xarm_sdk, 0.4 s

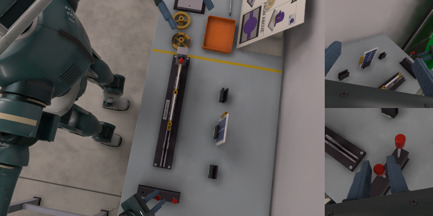R 416 -355 141, 50 51 -70, 71 -71 -1, 25. L 416 148 409, 63 -72 -29, -72 -68 11, 110. Base. Camera 410 -262 1070, -4 21 -98, 98 18 0
right.set_servo_cartesian([416.4, -354.6, 141.1, -179.4, -45.2, 44.6])
right.set_gripper_position(191)
left.set_servo_cartesian([415.6, 148.4, 409.4, 159.0, -72.1, -26.6])
left.set_gripper_position(850)
base.move(0.0, 0.0, 0.0)

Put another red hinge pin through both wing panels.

right.set_servo_cartesian([416.8, -353.9, 138.3, -178.9, -45.5, 44.2])
right.set_gripper_position(0)
left.set_servo_cartesian([415.7, 148.6, 409.6, 159.0, -72.1, -26.6])
base.move(-0.1, -0.1, 0.0)
